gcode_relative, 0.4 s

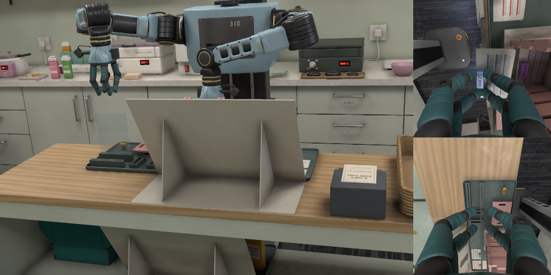R 492 -277 234, 0 0 -100, -100 -1 0, 16, tips 19 -16 131, 19 16 131, -19 16 131, -19 -17 131. L 312 -7 72, 7 0 -100, 99 -9 7, 6, tips 19 8 130, 19 -15 131, -19 -5 130, -19 5 130. Base. Camera 1896 513 555, -90 -31 -30, -30 95 -7

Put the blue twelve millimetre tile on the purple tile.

T1 G91 G1 X0.0 Y0.0 Z0.0 A0.0 B0.0 C0.0 S16.2
T2 G91 G1 X9.3 Y4.3 Z0.6 A-0.6 B-0.2 C0.5 S0.0
T2 M100 (index) 0.0 0.2 -1.2
